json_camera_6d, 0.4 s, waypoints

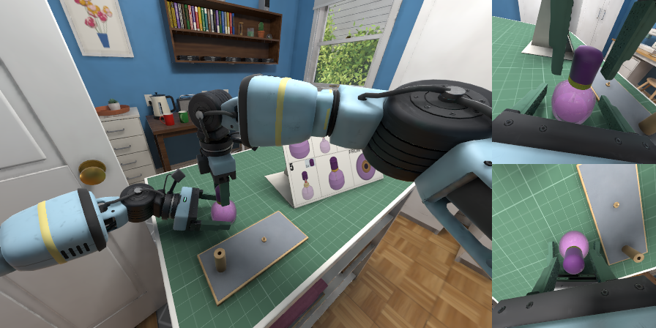R -64 75 424, 0 86 50, 40 46 -79, 55. L -61 129 456, 94 17 30, 19 49 -85, 95. Base. Camera 372, 0 -87 -50
{"right": {"position": [-0.064, 0.075, 0.424], "rotation": [0.918, -0.201, 0.342, 0.397, 0.461, -0.794], "gripper": 0.055}, "left": {"position": [-0.061, 0.129, 0.456], "rotation": [0.296, -0.857, -0.422, 0.186, 0.485, -0.854], "gripper": 0.095}, "base": [0.000, 0.000, 0.000]}

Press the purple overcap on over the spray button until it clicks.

{"right": {"position": [-0.064, 0.064, 0.418], "rotation": [0.918, -0.200, 0.343, 0.397, 0.460, -0.794], "gripper": 0.056}, "left": {"position": [-0.068, 0.128, 0.453], "rotation": [0.294, -0.858, -0.422, 0.186, 0.484, -0.855], "gripper": 0.096}, "base": [0.000, 0.000, 0.000]}
